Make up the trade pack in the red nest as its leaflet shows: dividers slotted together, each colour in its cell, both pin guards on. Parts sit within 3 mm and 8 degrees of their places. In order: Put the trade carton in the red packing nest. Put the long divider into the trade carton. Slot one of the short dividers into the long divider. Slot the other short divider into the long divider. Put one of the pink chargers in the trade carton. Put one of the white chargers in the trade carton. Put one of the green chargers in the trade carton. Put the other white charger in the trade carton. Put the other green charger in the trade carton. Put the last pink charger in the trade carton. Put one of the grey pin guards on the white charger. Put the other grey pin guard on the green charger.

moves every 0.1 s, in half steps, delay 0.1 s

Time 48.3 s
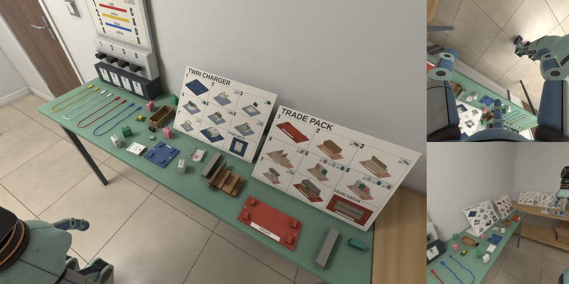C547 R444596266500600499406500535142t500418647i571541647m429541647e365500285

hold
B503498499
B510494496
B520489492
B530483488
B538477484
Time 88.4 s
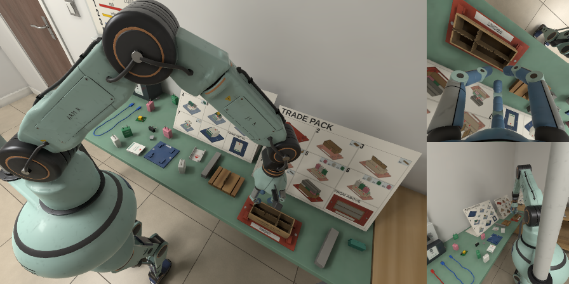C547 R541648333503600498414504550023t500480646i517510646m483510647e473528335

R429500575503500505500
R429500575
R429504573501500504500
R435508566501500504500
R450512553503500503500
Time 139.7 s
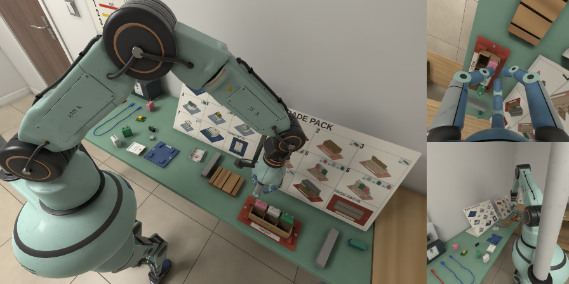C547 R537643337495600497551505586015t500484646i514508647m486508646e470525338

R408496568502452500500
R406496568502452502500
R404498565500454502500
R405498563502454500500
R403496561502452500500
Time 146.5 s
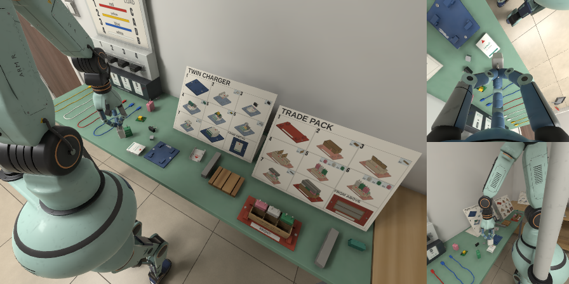C547 R415632397499600500403499523000t500492647i507504647m493504646e409498347

R609502448497554497500
R609502448497554497500
R609502448497554497500
R607500447497554497500
R610500446497556497500
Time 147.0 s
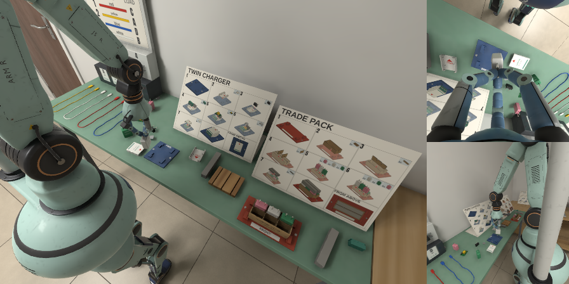C547 R444632383498600499427499568000t500492647i507504647m493504646e415498344

R608502443497556497500
R609502441497554497500
R607502441497554497500
R605502439497556497500
R605502439497556497500
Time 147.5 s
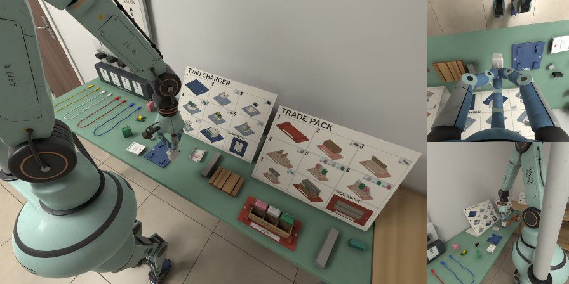C547 R473632367497600499470500596000t500492647i507504647m493504646e428501344

R604502436496554499500
R604502434498554500500
R603502432498554500500
R603502430496556499500
R603502432496556499500
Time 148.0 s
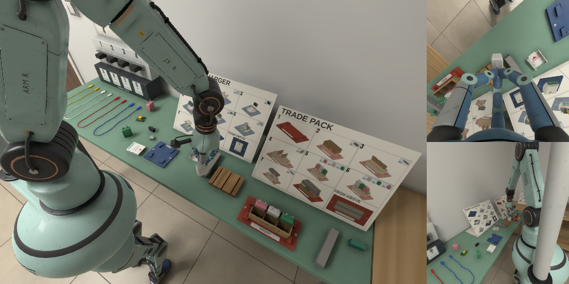C547 R501632349495600500522501598000t500492647i507504647m493504646e446507340

R603502432498556500500
R601504430498554498500
R599504429498554498500
R599506431498554500500
R594512434498552500500
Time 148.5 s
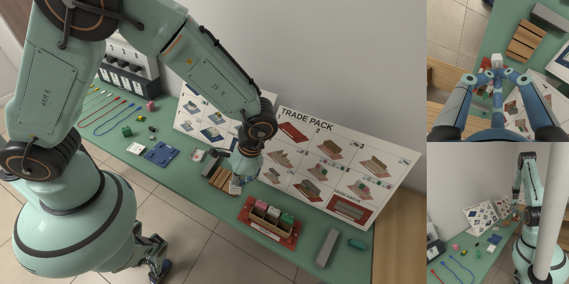C547 R529632330495600501568502573000t500492647i507504647m493504646e464519331

R575524447498544500500
R551532464498532498500
R524530483500518498500
R507524495
R502516500
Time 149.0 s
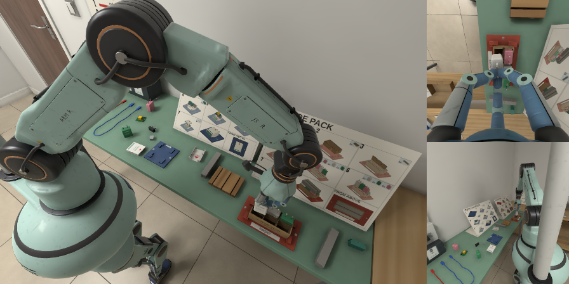C547 R543639320495600503587503549000t500492647i507504647m493504646e474529326

R500508502
R500504500
R500502500t500505498i494495496m504497498
hold
hold
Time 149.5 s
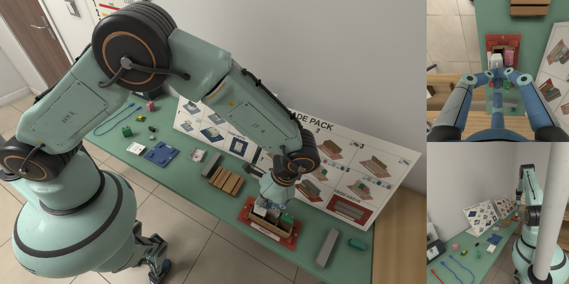C547 R544641320495600502587503549000t500492647i507504647m493503646e474529326

hold
R500502500502502500500
R500504500503506503500
R500508500505506503500
R500514500505504503500
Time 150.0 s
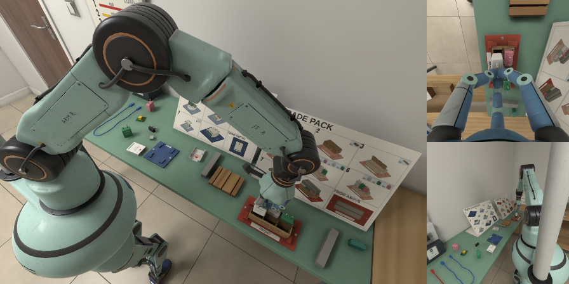C547 R543641320494600504588503547000t500492647i507503647m492503647e475531326

R500520500
R500526500502502500500
R498530500
R498528500
R500526500
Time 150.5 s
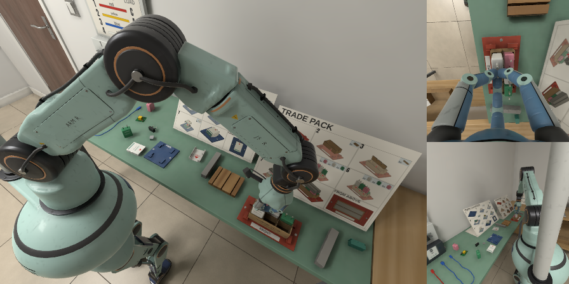C547 R543648320493600507589503545000t500492647i507503647m492503647e478534325

R500524500
R502520500
R500516500
R500510500
R500506500
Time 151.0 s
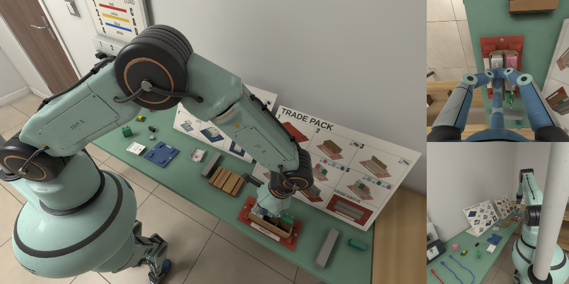C547 R543654320493600507589503545000t500492647i507503647m492503647e480537325

R500504500
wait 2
Rt500503498i497498498m502499499
Rt500499500i499500500m501500500
Rt500498500i502501500m498501500
Rt500496500i504502500m496502500
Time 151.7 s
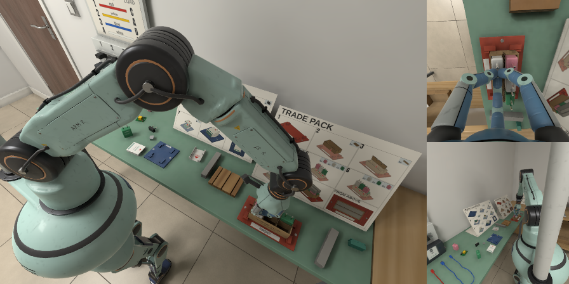C547 R543654320494600507589503545002t500491647i508504647m492504647e480537325

Rt500494500i506503500m495503500
Rt500496500i504503500
Ri502501500m498502500
Rm500501500
R500498500
R500494500
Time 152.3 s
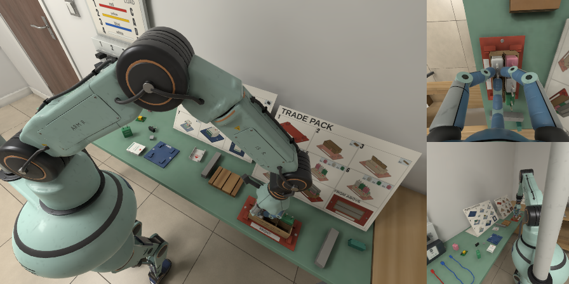C547 R543654320493600507589503545012t500486647i512507647m488507647e480537325

R500488500
R500482500
R500480500
R500484500
R500488500
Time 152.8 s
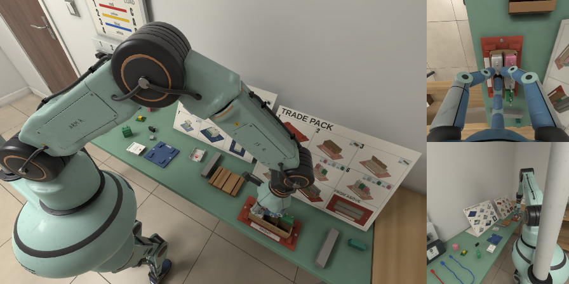C547 R543650320494600507589503545012t500486647i513507647m488507647e479535325

hold
R500498500
hold
hold
hold
R495488505500498500500t500498500i501501500m498501500
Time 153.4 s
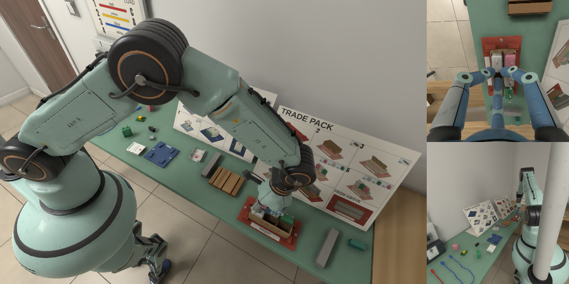C547 R543649320494600507589503545012t500486647i513507647m488507647e478534325

R485478513498496500500
R464478527498492500500m499501500
R442482541500488500500
R423486555500484500500
R410490565498482500500
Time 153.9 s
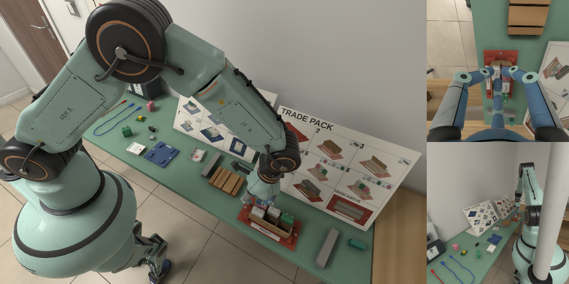C547 R531644329494600506585502553015t500484647i513508647m486508647e470524330

R408494568498480500500
R405496570500480500500
R406498568500480500500
R406498568500480500500
R408496568500482500500
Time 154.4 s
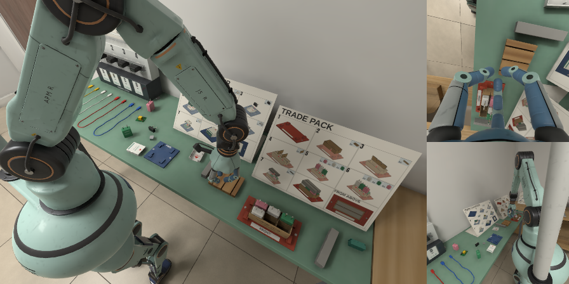C547 R505643348495600503573502568015t500484647i513508647m486508647e454513341

R408496568500482500500
R408498566500480500500
R408498568500480500500
R408498568500482500500
R408496568500482500500
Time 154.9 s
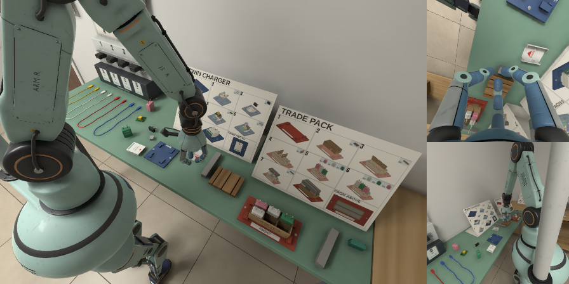C547 R480642367496600501559502580015t500484647i513508647m486508647e439506349

R408496566500482500500
R408498568502480500500
R408498568502480500500
R408496568500482500500
R407496570500482500500
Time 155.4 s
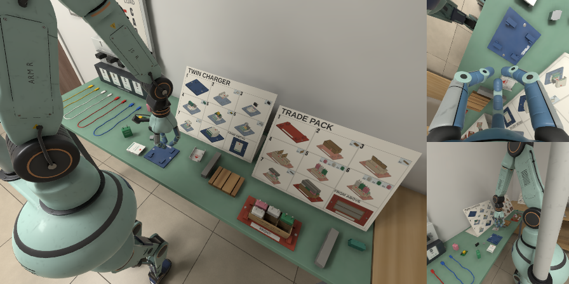C547 R454641385498600499544502590015t500484647i513508647m486508647e426503355

R407498570502480500500
R407498570502480500500
R409496571502482500500
R407496570502482502500
R407498570502480502500
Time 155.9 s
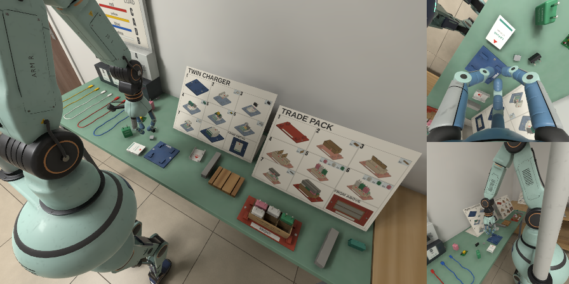C547 R428641404499600499527501596015t500484647i513508647m486508647e415503362

R407500572500480500500
R412502569500482500500
R426506558502486500500
R444512543502488500500
R468516526502492502500
